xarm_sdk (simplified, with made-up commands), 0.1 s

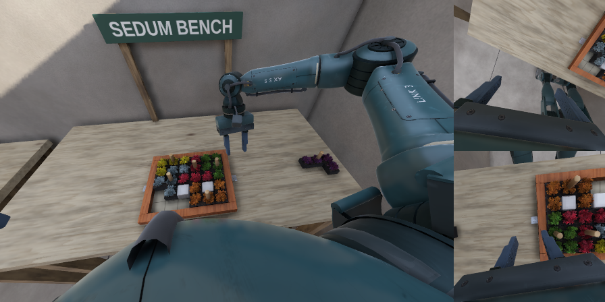R 426 -179 972, -30 2 -95, 5 100 0, 48. L 310 361 1095, 0 0 -100, 0 -100 0, 110. Base. Head -20 48. Camera 104 -27 1357, 63 -23 -74, -34 -94 0
right.set_servo_cartesian([426.0, -179.2, 971.8, 179.9, -17.4, 176.9])
right.set_gripper_position(374)
left.set_servo_cartesian([309.9, 361.2, 1094.6, 179.9, 0.0, 0.0])
left.set_gripper_position(850)
base.move(0.0, 0.0, 0.0)
head.move(-20.0, 47.9)

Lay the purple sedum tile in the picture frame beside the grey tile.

right.set_servo_cartesian([410.0, -239.3, 972.0, 179.9, -14.4, 162.9])
left.set_servo_cartesian([309.6, 361.2, 1094.9, 180.0, 0.0, 0.0])
